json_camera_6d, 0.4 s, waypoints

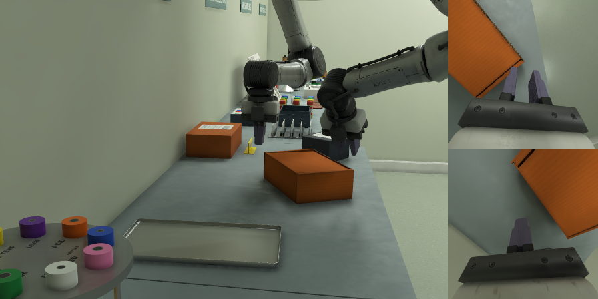R 94 -27 1422, -1 98 19, 97 6 -23, 0. L 302 -9 1290, 30 72 63, 84 12 -53, 24. Base. Camera 432, 0 -97 -23
{"right": {"position": [0.094, -0.027, 1.422], "rotation": [0.238, -0.179, 0.955, 0.971, 0.057, -0.231], "gripper": 0.000}, "left": {"position": [0.302, -0.009, 1.290], "rotation": [0.457, -0.688, 0.564, 0.838, 0.122, -0.531], "gripper": 0.024}, "base": [0.000, 0.000, 0.000]}

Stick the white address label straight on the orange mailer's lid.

{"right": {"position": [0.096, -0.027, 1.423], "rotation": [0.238, -0.178, 0.955, 0.971, 0.056, -0.232], "gripper": 0.000}, "left": {"position": [0.304, -0.009, 1.291], "rotation": [0.457, -0.688, 0.564, 0.838, 0.121, -0.532], "gripper": 0.024}, "base": [-0.052, -0.072, 0.212]}
